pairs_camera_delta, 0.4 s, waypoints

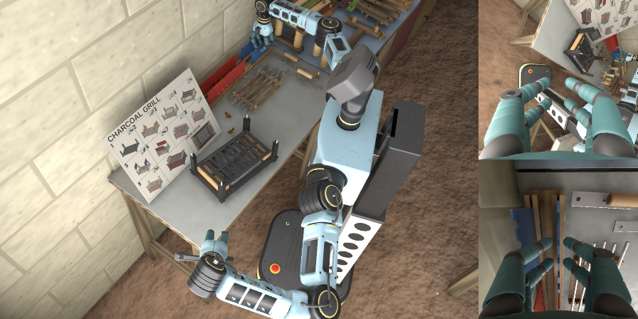R 99 -509 1883, -3 56 83, 80 51 -32, 15, tips 19 -15 131, 19 15 131, -19 15 131, -19 -15 130. L -58 230 1120, 5 -9 99, 11 -99 -10, 20, tips 19 18 131, 19 -18 131, -19 -18 131, -19 18 131. Base. Camera 2157, 3 -56 -83

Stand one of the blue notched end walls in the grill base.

R: position x=+0 y=+2 z=+3 rotation rx=-0.2 ry=+0.2 rz=+0.2 grip=-2 thumb thumb_x=+0 thumb_y=+2 thumb_z=+0 index index_x=+0 index_y=-2 index_z=+0 middle middle_x=+0 middle_y=-3 middle_z=+0 ring ring_x=+0 ring_y=+1 ring_z=+0 | L: position x=-1 y=+0 z=+0 grip=+1 index index_x=+0 index_y=+0 index_z=+0 middle middle_x=+0 middle_y=+0 middle_z=+0 ring ring_x=+0 ring_y=+0 ring_z=+0 | base forward=+0 left=+0 turn_left=+0.0
